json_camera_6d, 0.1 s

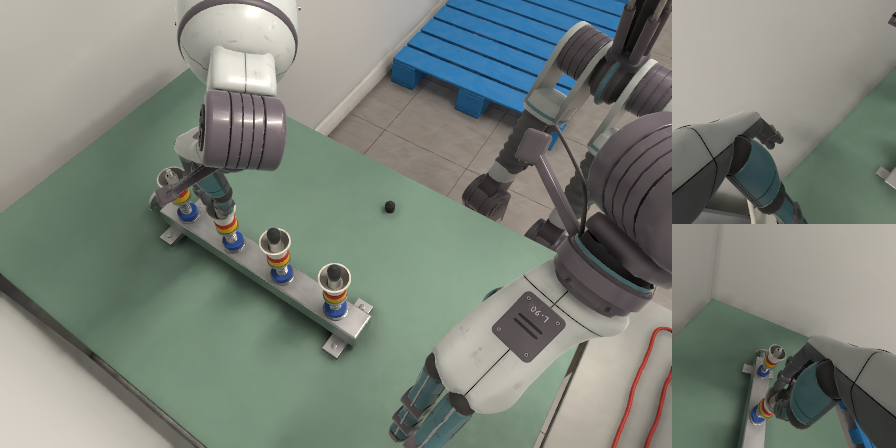R -183 -41 758, 1 57 82, -58 -67 47, 12, tips 20 38 153, 34 71 155, 9 71 154. L 119 151 465, 2 55 83, 77 -54 35, 119, tips 21 13 152, 30 -130 154, 6 -130 154. Base. Camera 794, -2 -55 -83
{"right": {"position": [-0.183, -0.041, 0.758], "rotation": [-0.818, 0.478, -0.320, -0.575, -0.671, 0.468], "gripper": 0.012, "thumb": [0.020, 0.038, 0.153], "index": [0.034, 0.071, 0.155], "middle": [0.009, 0.071, 0.154]}, "left": {"position": [0.119, 0.151, 0.465], "rotation": [-0.643, -0.632, 0.432, 0.765, -0.543, 0.345], "gripper": 0.119, "thumb": [0.021, 0.013, 0.152], "index": [0.030, -0.130, 0.154], "middle": [0.006, -0.130, 0.154]}, "base": [0.000, 0.000, 0.000]}

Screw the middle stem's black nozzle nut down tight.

{"right": {"position": [-0.183, -0.043, 0.757], "rotation": [-0.687, 0.610, -0.396, -0.727, -0.563, 0.394], "gripper": 0.013, "thumb": [0.021, 0.037, 0.153], "index": [0.034, 0.072, 0.155], "middle": [0.009, 0.071, 0.154]}, "left": {"position": [0.119, 0.150, 0.465], "rotation": [-0.643, -0.633, 0.432, 0.766, -0.542, 0.345], "gripper": 0.119, "thumb": [0.021, 0.013, 0.152], "index": [0.030, -0.130, 0.154], "middle": [0.006, -0.130, 0.154]}, "base": [0.000, 0.000, 0.000]}
